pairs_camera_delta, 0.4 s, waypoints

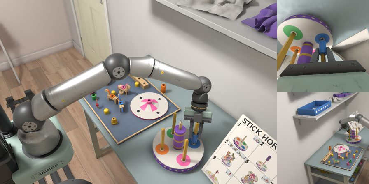R 247 189 1037, -6 97 25, 98 11 -17, 24. Camera 1708, -3 -75 -67

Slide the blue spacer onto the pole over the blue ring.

position x=+1 y=+11 z=+10 rotation rx=+0.0 ry=+0.0 rz=+0.0 grip=-24
